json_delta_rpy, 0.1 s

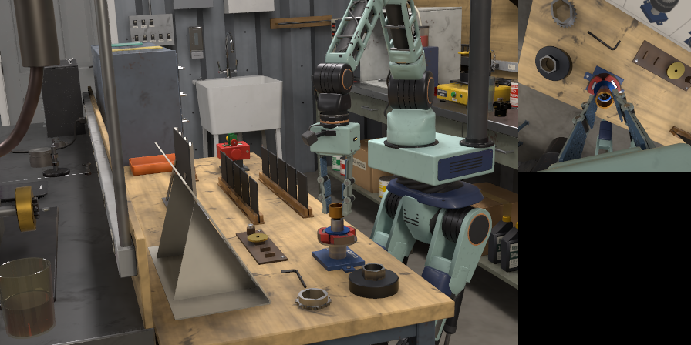R 444 220 974, 0 0 -100, 47 -88 0, 35. Base. Camera 1286 1398 1419, -47 -85 -24, -87 49 -5

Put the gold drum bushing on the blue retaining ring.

{"arm": {"position": {"x": 0.0, "y": 0.0, "z": -2.1}, "grip": 0.18}}
